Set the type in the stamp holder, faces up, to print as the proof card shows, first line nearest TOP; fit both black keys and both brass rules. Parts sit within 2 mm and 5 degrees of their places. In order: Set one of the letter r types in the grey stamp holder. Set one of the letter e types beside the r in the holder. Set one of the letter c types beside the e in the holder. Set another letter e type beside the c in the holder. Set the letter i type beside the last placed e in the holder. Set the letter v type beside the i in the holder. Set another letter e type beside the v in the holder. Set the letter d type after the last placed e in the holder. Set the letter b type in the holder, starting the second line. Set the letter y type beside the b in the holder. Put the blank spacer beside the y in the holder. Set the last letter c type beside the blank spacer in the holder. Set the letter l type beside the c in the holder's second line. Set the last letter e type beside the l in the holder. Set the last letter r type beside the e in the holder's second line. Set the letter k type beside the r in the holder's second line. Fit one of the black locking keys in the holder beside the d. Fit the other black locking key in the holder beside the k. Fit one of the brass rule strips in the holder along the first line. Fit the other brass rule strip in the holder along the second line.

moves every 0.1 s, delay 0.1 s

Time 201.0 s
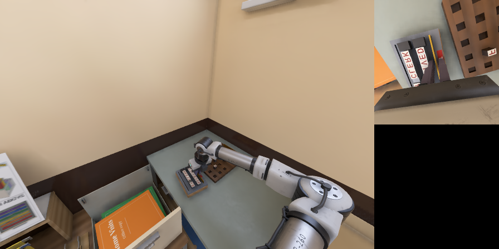C529 R513646370490598516588501548013e582578296

R507480505
R515480512500500499508
R526487521501500500500
R535495529502499500500
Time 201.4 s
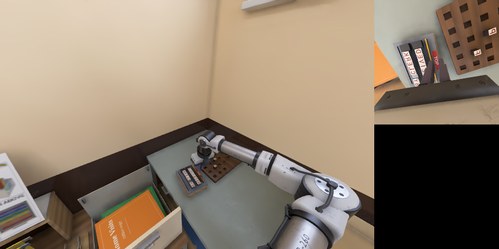C529 R518638374490598517588501548013e582574295

R541501533503498500500
R541502535505497500500
R541502535507496500500
R541502534508495500500
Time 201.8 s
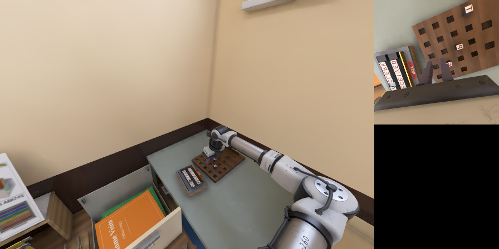C529 R534638388489597522586499551021e582577295

R541502534508495500500
R541503535507495501500
R541502535507495501500
R541502534507495501500
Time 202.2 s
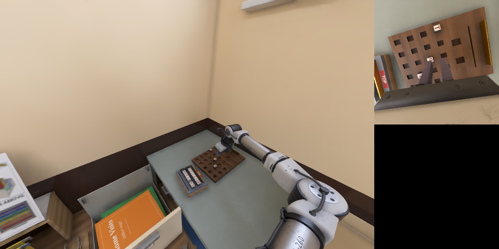C529 R552639403485594531582494557021e582582296

R540502534507496500500
R539503534506497500500
R537505532
R533508527
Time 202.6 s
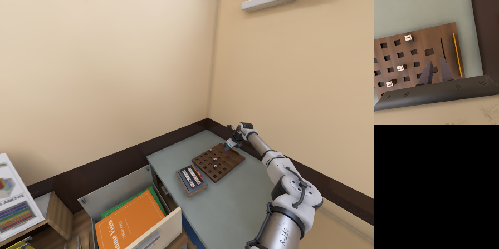C529 R570640419482591538579490561021e573587306

R525509521
R517508515
R508505508
R502502503500500500500
